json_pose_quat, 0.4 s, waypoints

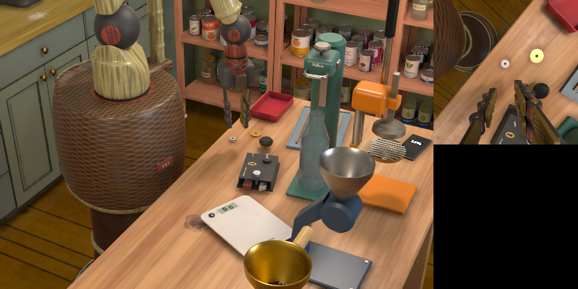R 304 192 99, 1 1 -100, 52 86 1, 31. Camera 1482 -1096 1116, -59 61 -53, 72 70 -1
{"arm": {"position": [0.304, 0.192, 0.099], "rotation": [0.002, 0.268, 0.963, 0.006], "gripper": 0.031}}

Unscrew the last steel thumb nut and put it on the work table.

{"arm": {"position": [0.364, 0.157, 0.101], "rotation": [0.002, 0.645, 0.764, 0.002]}}
